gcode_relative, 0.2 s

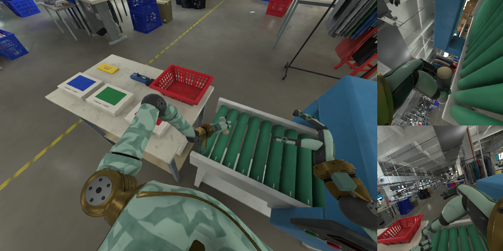R 415 -128 1138, 38 88 -29, 91 -30 29, 81, tips 13 -10 103, 18 89 104, 3 90 105. L 502 25 901, 66 -18 -72, -47 65 -59, 24, tips 13 -19 104, 18 -55 105, 4 -56 105. Camera 119 30 1435, 49 25 -84, 45 -89 0

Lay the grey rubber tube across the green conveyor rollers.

T2 G91 G1 X8.0 Y-17.3 Z-7.5 A6.6 B-0.8 C-5.0 S8.9
